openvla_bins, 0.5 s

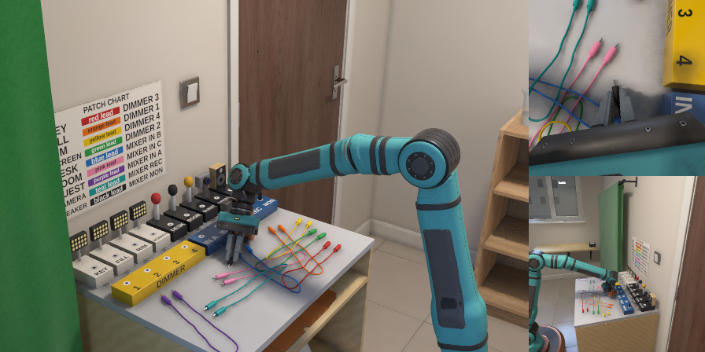R -90 228 1753, -17 97 -17, -96 -13 25, 11. Camera 949, 2 -91 -41

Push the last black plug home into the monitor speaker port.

128 128 128 128 128 128 0
